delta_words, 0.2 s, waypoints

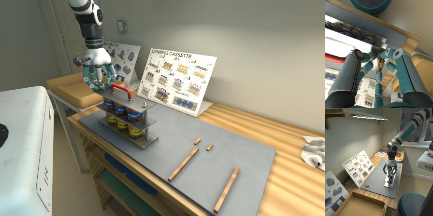R -249 246 640, 0 100 0, -30 0 95, 44, tips 0 -24 146, 24 -11 146, 19 22 146, -22 30 146, -22 -7 146. Base. Camera 1252, 0 48 88, 100 1 0

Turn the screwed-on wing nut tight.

R right 1 up 13 away 1 close 4t500500500i501504500m498500500r503495501l498499500 B500500500
